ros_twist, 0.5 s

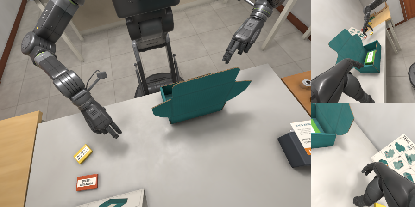R 492 -258 892, 0 0 -100, 89 46 0, 75, tips 15 2 124, 24 92 126, 6 92 125, -10 40 66, -21 39 59. L 321 299 947, 11 -15 -98, -57 80 -19, 96, tips 15 13 123, 23 -102 126, 6 -106 126, -10 -40 66, -21 -39 60. Base. Camera 763 -57 1467, -49 -1 -87, 20 97 -12

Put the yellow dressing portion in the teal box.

right_twist: {linear: {x: 0.085, y: -0.219, z: -0.031}, angular: {x: 0.00, y: 0.00, z: 0.24}}
right_gripper: {position: 0.075}
right_thumb: {thumb_x: 0.000, thumb_y: 0.000, thumb_z: 0.000}
right_index: {index_x: 0.000, index_y: 0.000, index_z: 0.000}
right_middle: {middle_x: 0.000, middle_y: 0.000, middle_z: 0.000}
right_ring: {ring_x: 0.000, ring_y: 0.000, ring_z: 0.000}
right_little: {little_x: 0.000, little_y: 0.000, little_z: 0.000}
left_twist: {linear: {x: 0.000, y: -0.001, z: 0.000}, angular: {x: 0.00, y: 0.00, z: 0.00}}
left_gripper: {position: 0.096}
left_thumb: {thumb_x: 0.000, thumb_y: 0.000, thumb_z: 0.000}
left_index: {index_x: 0.000, index_y: 0.000, index_z: 0.000}
left_middle: {middle_x: 0.000, middle_y: 0.000, middle_z: 0.000}
left_ring: {ring_x: 0.000, ring_y: 0.000, ring_z: 0.000}
left_little: {little_x: 0.000, little_y: 0.000, little_z: 0.000}
cmd_vel: {linear: {x: 0.000, y: 0.000}, angular: {z: 0.000}}
